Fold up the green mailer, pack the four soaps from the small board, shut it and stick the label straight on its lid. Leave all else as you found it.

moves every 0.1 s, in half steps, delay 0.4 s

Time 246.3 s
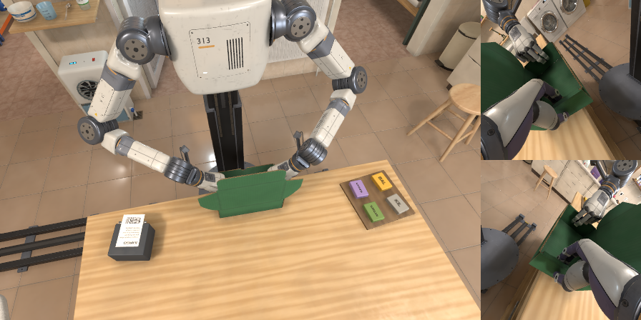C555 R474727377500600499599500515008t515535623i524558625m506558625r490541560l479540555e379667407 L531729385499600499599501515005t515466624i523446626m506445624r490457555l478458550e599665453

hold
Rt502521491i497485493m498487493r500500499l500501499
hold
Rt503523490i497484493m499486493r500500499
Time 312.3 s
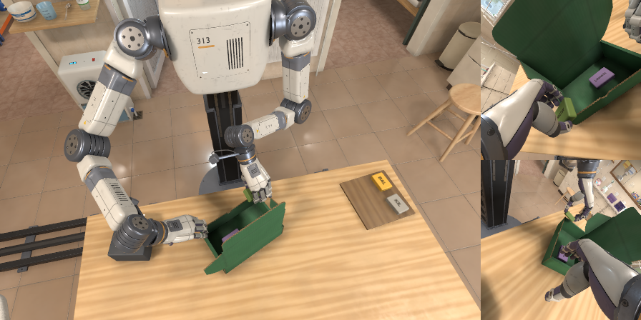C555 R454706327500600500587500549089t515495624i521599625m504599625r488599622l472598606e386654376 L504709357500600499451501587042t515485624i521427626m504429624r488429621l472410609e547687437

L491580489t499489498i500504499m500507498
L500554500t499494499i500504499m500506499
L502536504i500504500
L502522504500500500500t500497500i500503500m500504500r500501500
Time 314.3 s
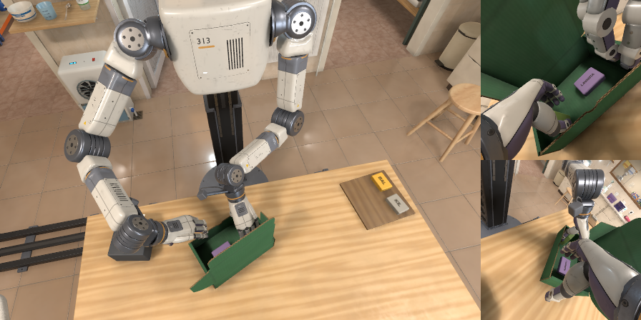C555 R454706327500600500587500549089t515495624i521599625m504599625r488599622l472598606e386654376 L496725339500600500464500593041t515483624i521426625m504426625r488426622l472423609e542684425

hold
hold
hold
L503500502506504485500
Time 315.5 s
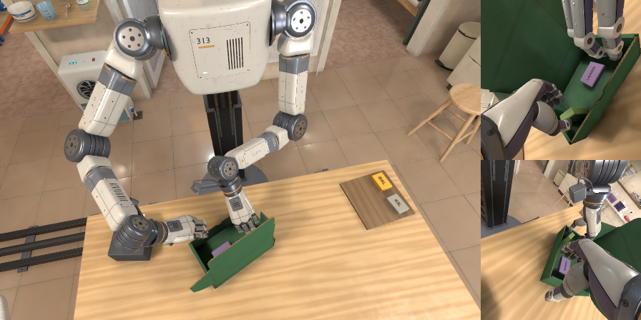C555 R454706327500600500587500549089t515495624i521599625m504599625r488599622l472598606e386654376 L500716342528595513479493597039t515481624i521426625m504426625r488425622l472423609e542681415

L500522500
L500512500
hold
hold
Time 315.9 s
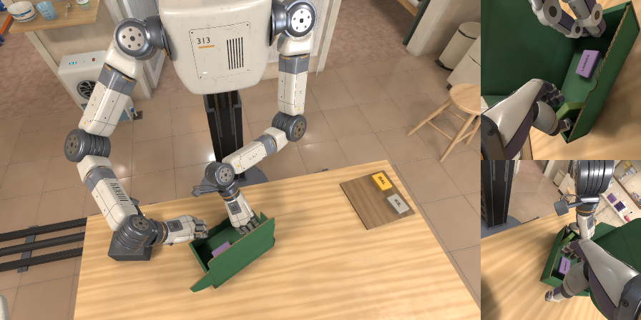C555 R454706327500600500587500549089t515495624i521599625m504599625r488599622l472598606e386654376 L501722343535592515481492598039t515481624i521426625m504426625r488425622l472423609e541681415

hold
L498498503t500495500i500504500m500505500r500506500l500505500
L494496505
Lt500495500i500504500m500505500r500506500l500505500
Lt500496500i500504500m500506500r500506500l500505500
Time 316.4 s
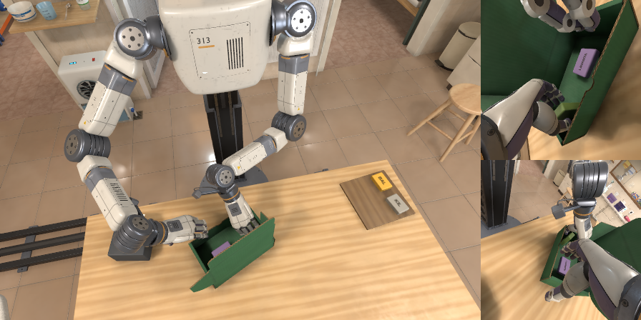C555 R454706327500600500587500549089t515495624i521599625m504599625r488599622l472598606e386654376 L501724343535593515481492598039t515481624i521426625m504426625r488425622l472423609e541681416

Lt500496500i500504500m500505500r500506500l500505500
Lt500496500i500504500m500506500r500506500l500505500
Lt500496500i500504500m500506500r500506500l500505500
Lt500495500i500504500m500506500r500506500l500506500
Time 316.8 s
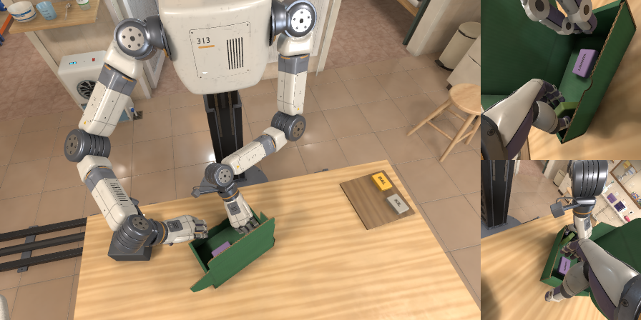C555 R454706327500600500587500549089t515495624i521599625m504599625r488599622l472598606e386654376 L500723343535593515481492598028t515475624i521431625m504433626r488433622l472430609e541681416

Lt499500500i500504500m500501499r500506500l500506500
Li500504500r500506499l500506500
Li500504500r500501499l500506500
Lt500494499i500501500m500501500r500501499l500501500
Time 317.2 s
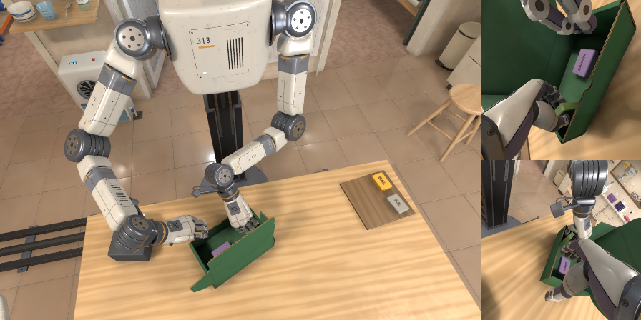C555 R454706327500600500587500549089t515495624i521599625m504599625r488599622l472598606e386654376 L500723343535593515481492598018t515471625i521436625m504439626r487441622l472437609e541681416

Lt501488497i500502499m500503500
Lt501483496i500505498m500504499
Lt501484495i500507497r501502499
R482500487500510500500t500512500i500488500m500488500r500489500l500490504 L498496496504494501500t500485496i499509497m501505498r501503499l501501500e499494484
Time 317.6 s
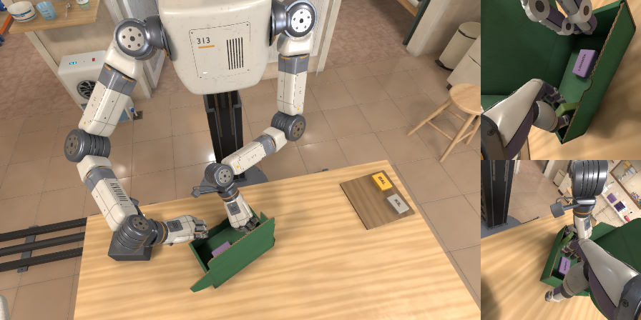C555 R454706327500600500587500549089t515495624i521599625m504599625r488599622l472598606e386654376 L500723343535593515481492598018t515472625i521439626m504440625r487443622l472443609e541681416

R453500466500526500500l500489503 L492490487509488504500e491484461
R434500452500540500500t500511500i500490500m500488500r500489500l501489502 L488486479515480506500e483476448
R437502454500548500500t500510500i500489500m500488500r500489500l500489500 L487492478520476507500e477470446
R456504468500550500500t500511500i500489500m500488500r500488500l500492499 L488496479521474508500e476468448
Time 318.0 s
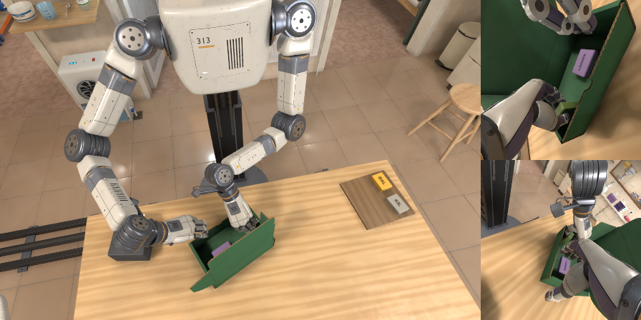C555 R453706326500600500588500547083t515498625i521595626m504596625r488596622l472596607e385654376 L500723343534593516479491597015t516469624i521438625m504440625r488443622l472442609e541681415

R479506485500550500500t500510500i500489500m500488500r500488500l500492499 L490498480521474508500e477466451
R498508496499550502500t500509500i500495500m500495500r500495500 L490500480520474510500e478466452
R503510500499552502500t500503500i500495500m500496500r500496500 L490500480520474510500e478464452
R503508500500540500500t500503500 L490502480523478509500e480462453
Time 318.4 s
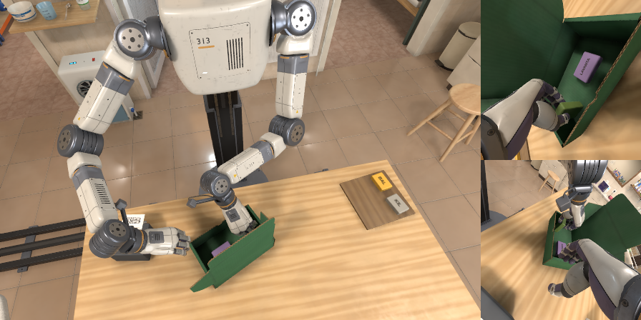C555 R441707317500600500599500517051t515513625i521579626m504579625r488580622l472579609e379652380 L497722340526591532465478591015t516469625i520438625m504440625r488443622l473443609e537675404

Rt500503499i500497499 L491504479525484511500e483458453
Rt500508498i500495499m500497499 L492506477527490514500e484456454
R498500499498500499500t500501500i501500500m499500500 L495508476527494517500e484452454
R500500500m500501500 L497510480523498517500e487460463
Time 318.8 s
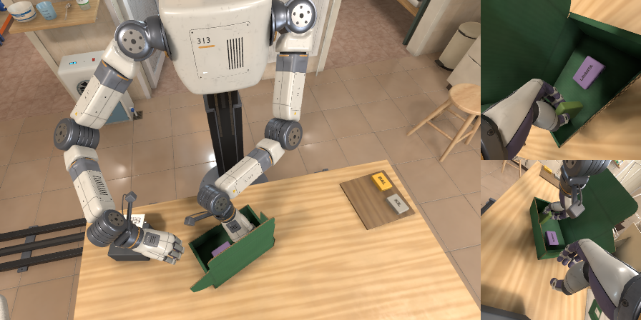C555 R441708317499600501599501483037t515520625i521572626m504572625r488572622l473574609e375652386 L495722337513586549452462579015t516469625i520438625m504440625r488443622l473443609e533668395

L500510490e494476481
Ri500501500 L498508499e500492493
hold
hold
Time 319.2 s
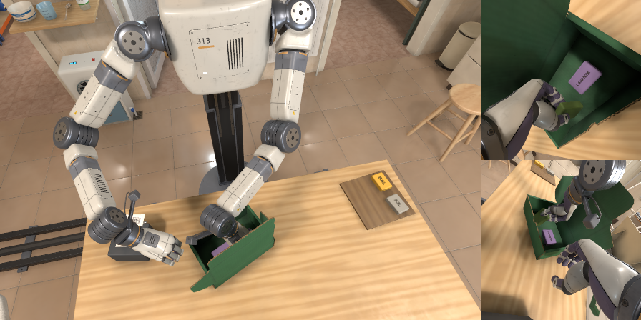C555 R441708317500600500598500481032t515523624i521570625m504571625r488572622l473574609e374652387 L493723333501576565454443568015t516469625i520438625m504440625r488443622l473443609e529659386

hold
hold
L503500500493498500500t499493498i500504499m500503499r500501500
L506500499487498498500t501500500i500499500m500501500r500501500e524514508
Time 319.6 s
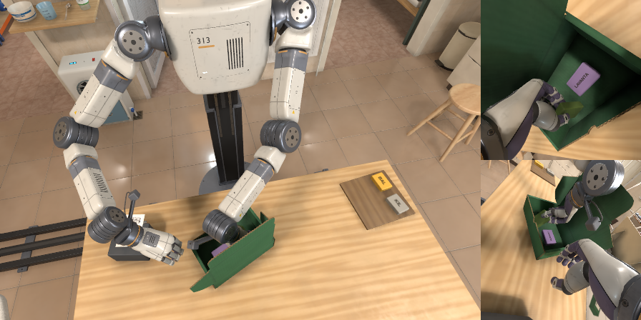C555 R441708317500600500598500481034t515523624i521571625m504571625r488572622l473574609e374652387 L493724333500576565454442568015t516469625i520438625m504440625r488443622l473443609e529658385

L506502499484498498500t500502500i500498500m500498500r500498500l500498500
L504504498484498498500t500503500i500495500m500496500r500496500l500495500e528510506
L503506500484496498500t500509499i500490500m500491499r500489499l499485500
L503506500484496498500t500520499i500479500m500477500r500476499l499478501e526508504
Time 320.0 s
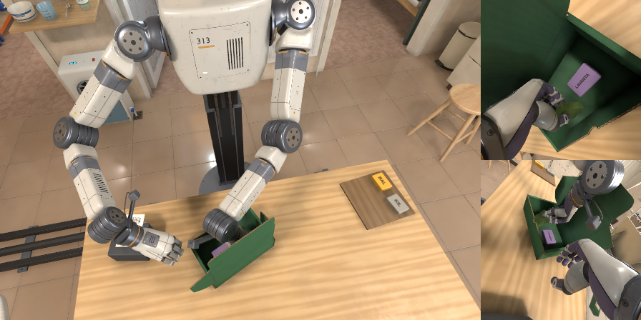C555 R441708317500600500598500481034t515523624i521571625m504571625r488572622l473574609e374652387 L494724332500579562454445570017t516471625i521438625m504440626r488443622l473443609e532659386

L501508498484496498500t499521499i500480500r500479500l498475500
L504508498484498498500t499514500m500483500l501485499e523504502
L504508498484498498500r500491500l502494499e523504502
L505508496484496498500l501496499e523502502
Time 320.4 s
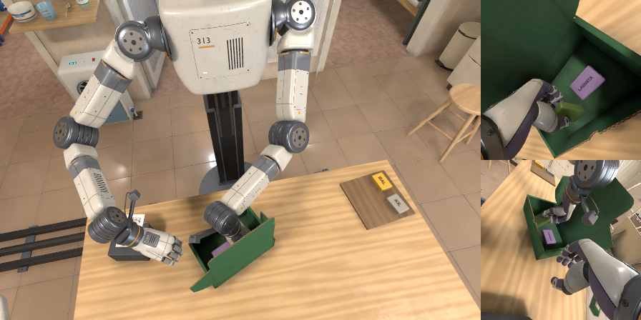C555 R441708317500600500598500481034t515523624i521571625m504571625r488572622l473574609e374652387 L494726332500585552451455575039t516481624i521426625m504428625r487429622l472427610e537662387

L504510498484496498500m500499500e519504504
L504510498481498499500e519504504
L503510500481498499500e517506507
L504510498484496498500
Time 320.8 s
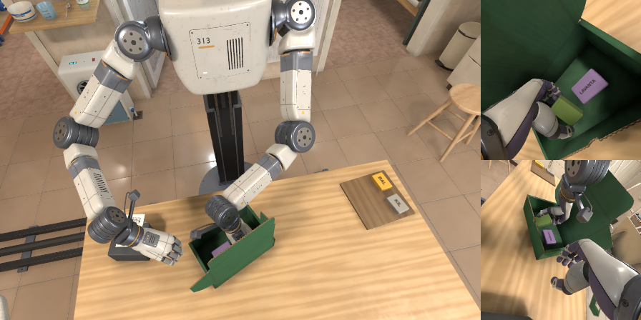C555 R441708317500600500598500481034t515523624i521571625m504571625r488572622l473574609e374653387 L495727331501591542449464578068t515495624i521412625m504412625r487412622l473411609e542663388

L504510498484496498500
L501508498484498498500
L501508498484498498500
L501506498486496499500
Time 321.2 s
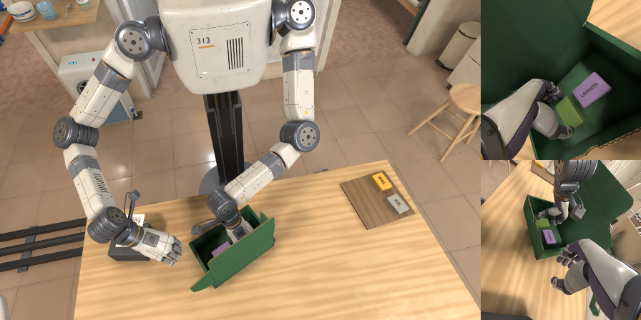C555 R441708317500600500598500481034t515523624i521571625m504571625r488572622l473574609e374652387 L496730330501595530447475581068t515495624i521412625m504412625r487411622l472409609e545664389

L503504500490498500500
L501502498496500499500
hold
Lt500499500
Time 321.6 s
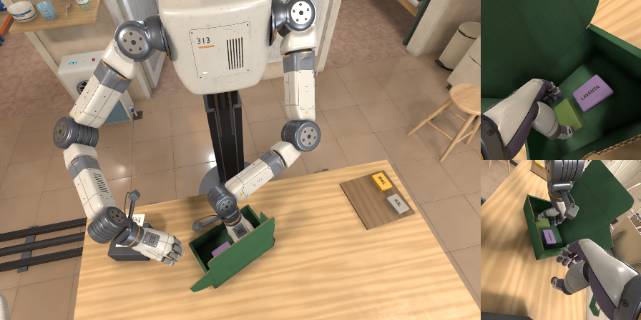C555 R441708317500600500598500481034t515523624i521571625m504571625r488572622l473574609e374652387 L496731329502598520445485582068t515495624i521412625m504412625r487411622l472409609e546666391

L500500500
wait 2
L498468503t500487500i500512500m500512500r500511500l500512500
R503500502 L497436508499504502500
R524502515500506500500 L495420514496514502500t500488500i500512500m500512500r500512500l500510499
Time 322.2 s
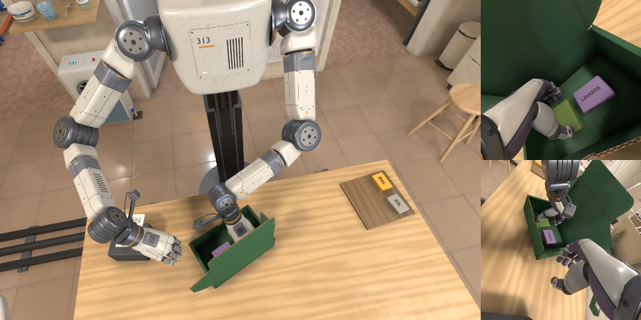C555 R441708317500600500598500481034t515523624i521571625m504571625r488572622l473574609e374652387 L496732329502598518445486582068t515495624i521412625m504412625r487411622l472409609e547666392

R546506531500512500500 L495426524493526502500t500492500i500505500r500505500l500504500e550488497
R560508539500514500500 L493440537489534505500t500498500i500504500m500505500r500505500l500504500e558492503
R560508539500514500500 L492460549488538506500t500498500r500504500e559498514
R562508538500514500500 L489478559488540506500t500498500i500502500l500502500e558504523
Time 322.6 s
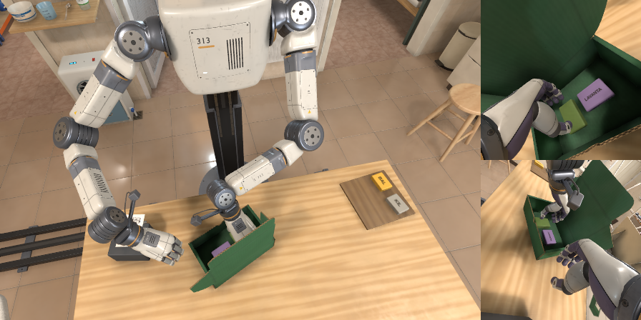C555 R442709318500600500598500480034t515523624i521571625m504571625r488572622l473574609e374653387 L496721330502599516448487584043t515483624i521424625m504424625r487423622l472422609e551665391

R560506536500514500500 L487488562489542505500t501493499i500504499m500502499e554502525
R560506539500514500500 L487494565489542505500t500498500i500501500m500501500e553502526
R557510537500514500500 L488500561489538505500t500501500m500499500e547500527
R538532523 L494528538494524505500e531506525
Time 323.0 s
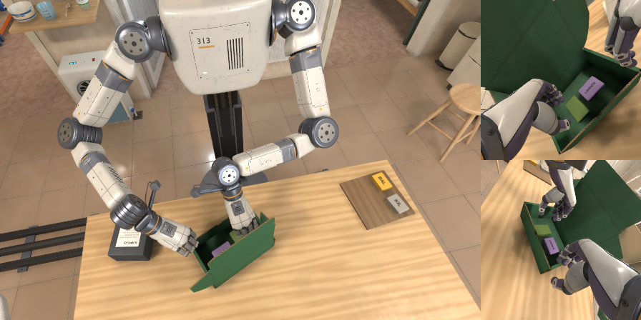C555 R455710326500600500595500470034t515523624i521571625m504571625r488572622l473574609e376656390 L494712339502600507472494596035t515479624i521428625m504429625r487428622l472426609e563664394

R516552505 L502554511m500499500e510512520
R502564497 L502566497e498514516
R499556494 L500556497500500500500
R498534499 L498534499
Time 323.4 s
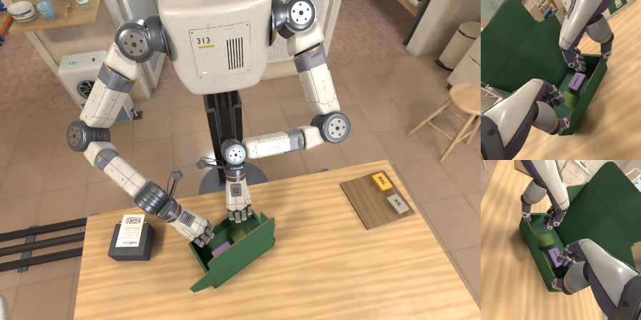C555 R465713333500600500592500462034t515523624i521571625m504572625r488572622l473574609e380661392 L491713350500600499497501600033t515477624i520429625m504429625r487428622l472426609e571664399

R500512503
hold
hold
hold
